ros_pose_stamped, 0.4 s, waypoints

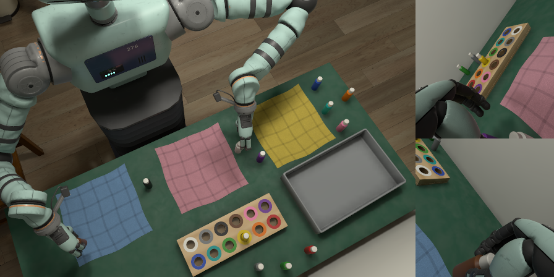R 456 -319 158, 0 0 -100, 99 17 0, 17, tips 13 22 105, 18 52 105, 4 53 106. L 378 243 133, 1 0 -100, -96 26 -1, 46, tips 13 -10 104, 18 -68 105, 3 -69 106. Base. Camera 682 -45 1152, -32 17 -93, 45 89 1
right_pose: {position: {x: 0.4563, y: -0.3186, z: 0.1582}, orientation: {x: -0.644, y: -0.765, z: -0.001, w: 0.001}}
right_gripper: {position: 0.0174}
right_thumb: {thumb_x: 0.0134, thumb_y: 0.0225, thumb_z: 0.1047}
right_index: {index_x: 0.0178, index_y: 0.0516, index_z: 0.1055}
right_middle: {middle_x: 0.0040, middle_y: 0.0532, middle_z: 0.1056}
left_pose: {position: {x: 0.3782, y: 0.2431, z: 0.1326}, orientation: {x: -0.607, y: 0.795, z: -0.003, w: 0.004}}
left_gripper: {position: 0.0458}
left_thumb: {thumb_x: 0.0127, thumb_y: -0.0102, thumb_z: 0.1044}
left_index: {index_x: 0.0181, index_y: -0.0684, index_z: 0.1051}
left_middle: {middle_x: 0.0030, middle_y: -0.0687, middle_z: 0.1055}
base: {forward: 0.0000, left: 0.0000, turn_left: 0.000}

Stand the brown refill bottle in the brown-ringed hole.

right_pose: {position: {x: 0.4566, y: -0.3187, z: 0.1580}, orientation: {x: -0.644, y: -0.765, z: 0.000, w: 0.002}}
right_gripper: {position: 0.0022}
right_thumb: {thumb_x: 0.0144, thumb_y: 0.0327, thumb_z: 0.1025}
right_index: {index_x: 0.0168, index_y: 0.0457, index_z: 0.1035}
right_middle: {middle_x: 0.0037, middle_y: 0.0493, middle_z: 0.1038}
left_pose: {position: {x: 0.3739, y: 0.2458, z: 0.1044}, orientation: {x: -0.608, y: 0.794, z: -0.002, w: 0.000}}
left_thumb: {thumb_x: 0.0128, thumb_y: -0.0105, thumb_z: 0.1044}
left_index: {index_x: 0.0180, index_y: -0.0681, index_z: 0.1051}
left_middle: {middle_x: 0.0030, middle_y: -0.0684, middle_z: 0.1055}
base: {forward: -0.0001, left: 0.0001, turn_left: 0.000}
